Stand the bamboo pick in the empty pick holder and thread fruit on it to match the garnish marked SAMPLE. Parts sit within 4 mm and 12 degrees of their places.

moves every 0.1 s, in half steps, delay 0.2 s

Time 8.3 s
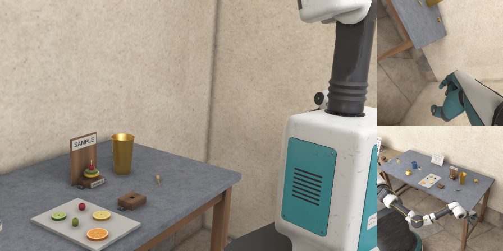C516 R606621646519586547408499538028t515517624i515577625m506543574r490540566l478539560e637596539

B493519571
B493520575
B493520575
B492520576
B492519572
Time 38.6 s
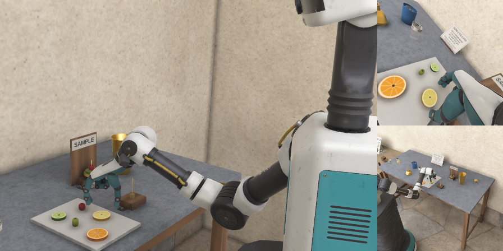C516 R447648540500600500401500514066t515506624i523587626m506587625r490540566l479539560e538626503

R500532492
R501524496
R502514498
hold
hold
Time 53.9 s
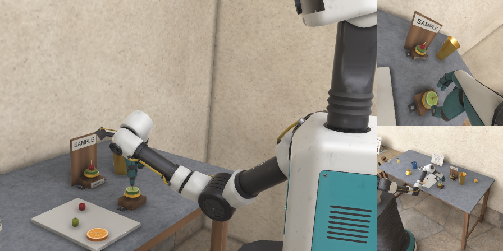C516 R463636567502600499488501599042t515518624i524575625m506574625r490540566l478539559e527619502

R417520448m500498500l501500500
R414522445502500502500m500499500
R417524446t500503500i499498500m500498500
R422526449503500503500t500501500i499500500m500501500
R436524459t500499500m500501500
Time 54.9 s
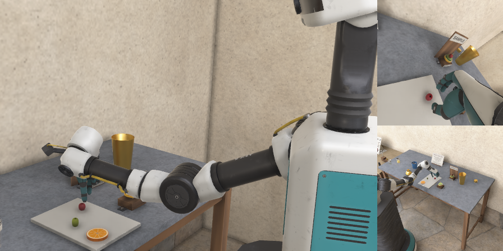C516 R432646549500600500488500599035t515522624i523572625m506572625r490540566l479539559e506607485

hold
R495508495
R489522494500502500500
R490532494
R495534497
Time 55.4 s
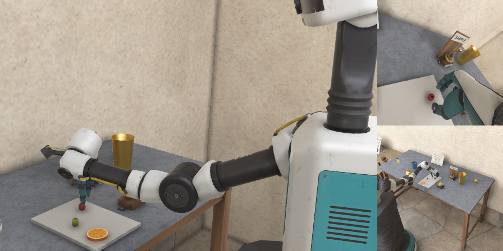C516 R431649549500600500489500599035t515522624i523572625m506572625r490540566l479539559e505606485

R500524498
R502512498
hold
R503500495
hold
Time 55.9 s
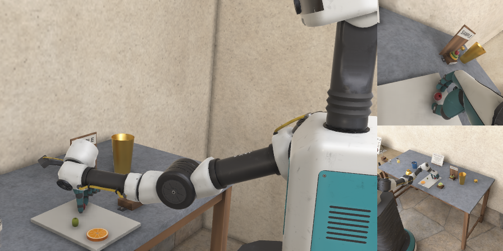C516 R430655549500600500489500599035t515522624i523572625m506572625r490540566l479539559e504605485

Rt500512500i500489500m500488500
hold
Rt500508500m500492500
Rt500504499i500498499m500498499r500500499
Rt501505498i500499499r500500497l500500498
Rt501507498i500498499m500497498
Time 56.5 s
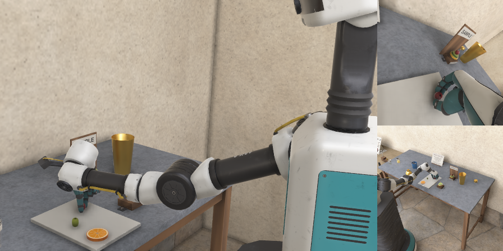C516 R430655549500600500489500599017t515531625i523562625m506562626r490540566l479539559e504605484

Rt500505499i500497500m500497499r500500497l500500497
Rr500500497
Rl501501498
Rr500501498l500501498
hold
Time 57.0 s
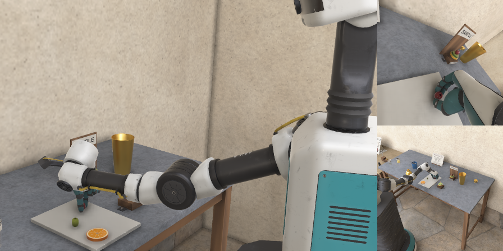C516 R430655549500600500489500599015t515532624i524562625m506562625r490540562l479539556e504605484

R503494497
R504482499r500501499l500500499
R509468502
R527452513
R550444522
R571446536
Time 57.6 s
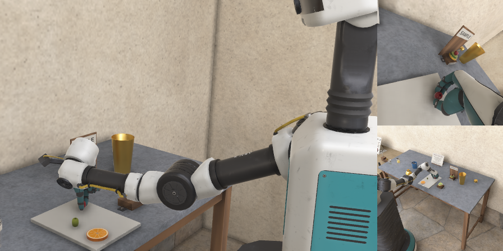C516 R432650550500600500489500599015t515532624i524562625m506562625r490542559l478540554e506607485

R583450542
R590452546
R590452546
R587454545
R580460540
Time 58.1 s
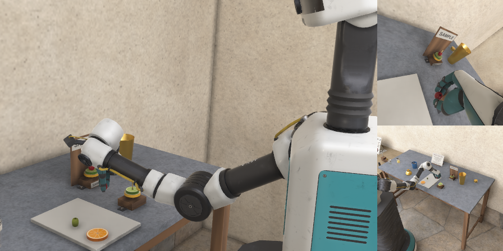C516 R452638561500600501489499599015t515532624i524562625m506562625r490542559l478540554e520617495

R562474532
R541488520
R520496508
hold
R502496498
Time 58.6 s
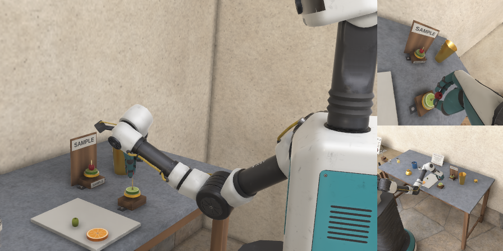C516 R465633568500600500489500599015t515532624i524562625m506562625r490542559l478540554e530620504

hold
hold
R502502498
R502508498502500500500
R501512496
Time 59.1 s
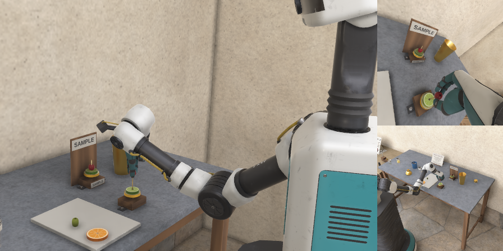C516 R465634568500600500489500599015t515532624i524562625m506562625r490542559l478540554e530620504

R501514496
R502518498
R502524498
R502530498
R502532498
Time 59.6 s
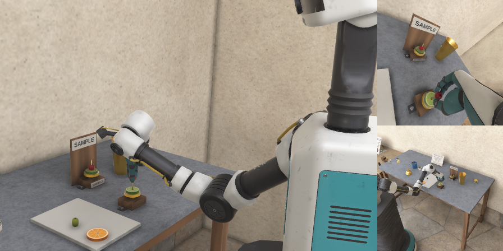C516 R465640568500600501489499599015t515532624i524562625m506562625r490542559l478540554e531622503

R502526498
R503516497t501505499i499497499m500498500
R502504498
R502498498
hold
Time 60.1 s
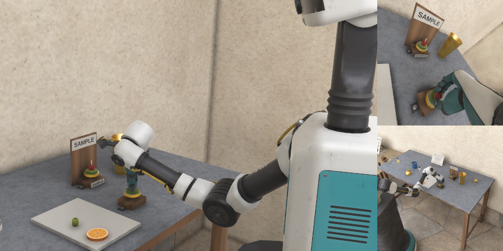C516 R465645568500600501489499599015t515532624i523562625m506562626r490542559l478540554e533624502

hold
Rt500502499i500499499m500499499
Rt500499500i501500500m500499500
Rt500498500i500502500m500502500
Rt500496500i500504500m500505500
Rt500491500i499509500m500510500r500499502l500500501
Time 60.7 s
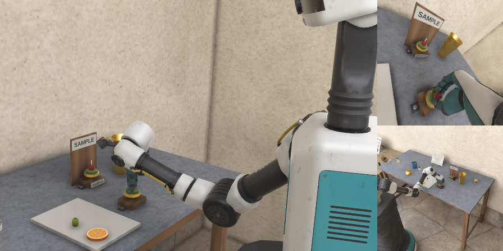C516 R465645568500600501489499599016t515531624i524562625m506562625r490542559l478540554e533624502

Rt500493500i500507500m500508500r500498503l501499503
Rm500504500r500499505l501498503
Rr500500504l501498503
Rr500500502l500500502
Rr500500502l500500502
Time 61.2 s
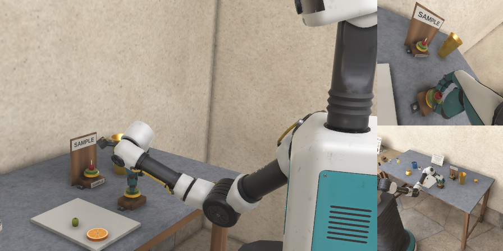C516 R465645568500600501489499599033t515523624i524571625m506571625r490540564l479538557e533624502

R502490498
R502478498l500500501
R504458499t500488500i500512500m500512500l500501501
R507436503t500486500i500514500m500513500
R517426513
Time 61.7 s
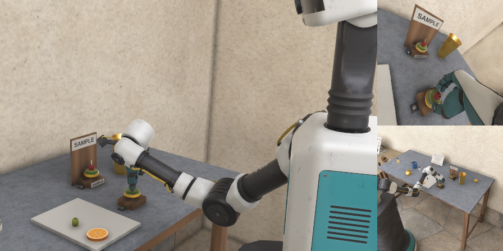C516 R466641568500600501489499599038t515521624i524573625m506574626r490540566l479539559e532623503

R535426527t500495500
R548432541
R553440548
R545452539
R534466525
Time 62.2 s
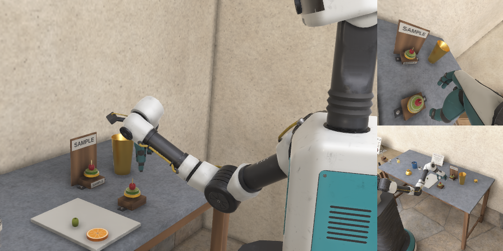C516 R474625576500600501489499599060t515509624i524584625m506584626r490540566l479539560e536616513

R519478512
hold
hold
R502496498
hold
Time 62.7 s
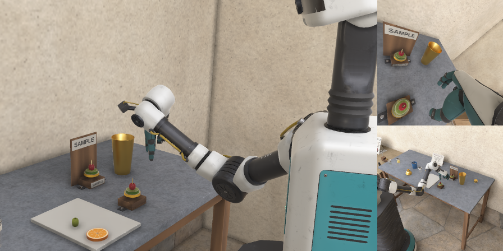C516 R478621580500600501489499599060t515509624i524584625m506584626r490540566l479539560e539614517

hold
hold
hold
hold
hold
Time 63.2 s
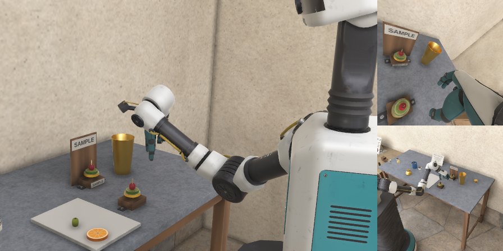C516 R478621580500600501489499599060t515509624i524584625m506584626r490540566l479539560e539614517

hold
hold
hold
hold
hold
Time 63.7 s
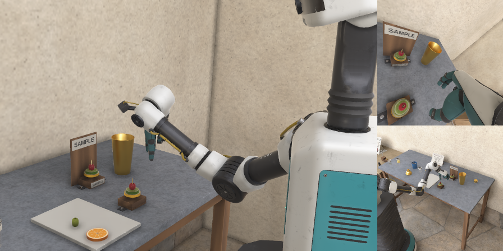C516 R478621580500600501489499599060t515509624i524584625m506584626r490540566l479539560e539614517

done
